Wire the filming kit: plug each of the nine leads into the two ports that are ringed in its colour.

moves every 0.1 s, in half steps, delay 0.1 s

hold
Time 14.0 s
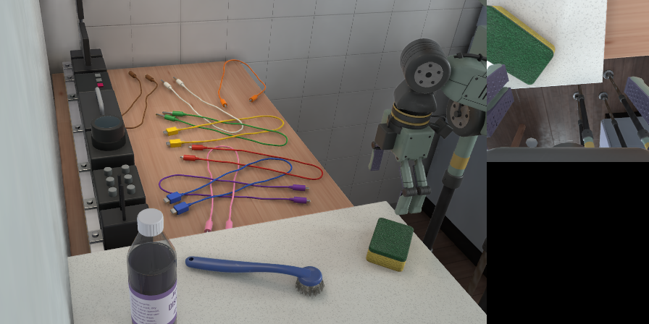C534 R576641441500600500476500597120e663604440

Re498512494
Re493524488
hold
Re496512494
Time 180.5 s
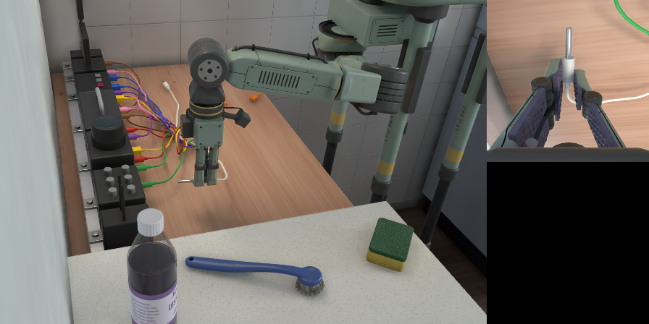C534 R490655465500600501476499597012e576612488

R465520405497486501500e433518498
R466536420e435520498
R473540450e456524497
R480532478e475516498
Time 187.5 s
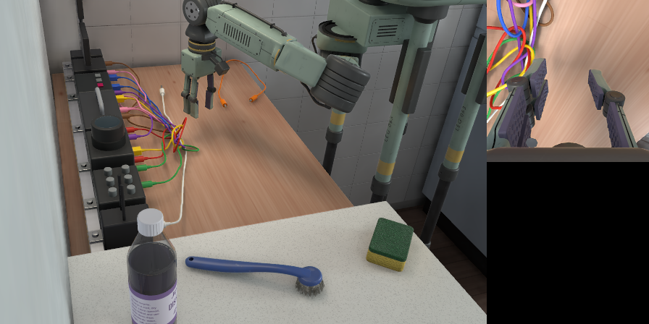C534 R482657543500600500573500568048e553612490

R446506593501542503500e402500538
R446506593499542502500e402502544
R445508595500542500500e403502553
R447508592502538501500e410504557
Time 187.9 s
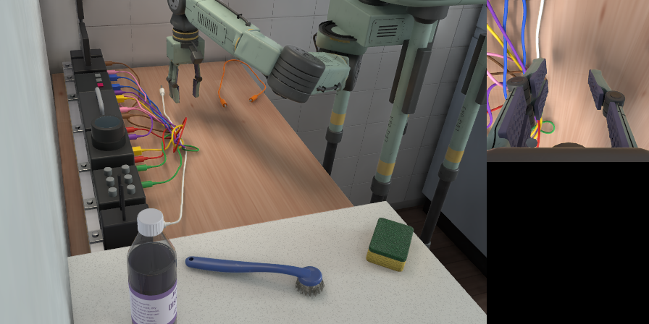C534 R470658563500600500591500542048e531611498

R447506592501536503500e415504561
R447506592501528503500e419502567
R451508585502518501500e430502567
R463506563502510501500
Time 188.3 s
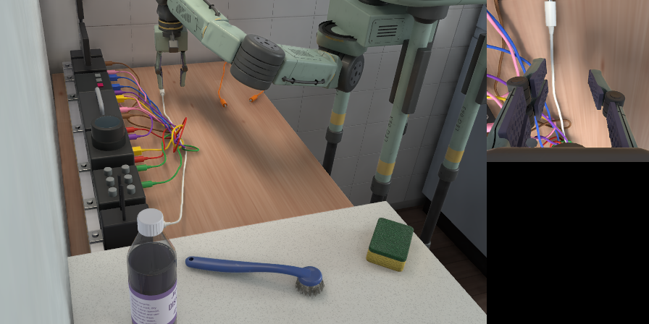C534 R459660583500600500598500518048e512612511

R476504538
R487500519
hold
R500500500
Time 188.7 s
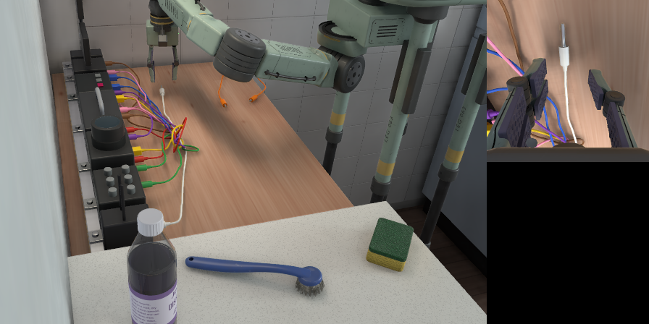C534 R453660593501600500599499513048e505613519

hold
R501502498500500500484
R499514497499498502500
R497530497497496501500
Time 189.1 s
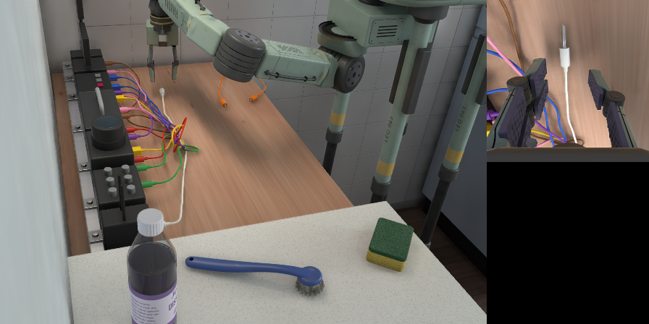C534 R453661593500600501599500513048e505613519

R497546497498494499500
R497554497500494500500e498520493
R497544497e500514494
R499530497500498500500
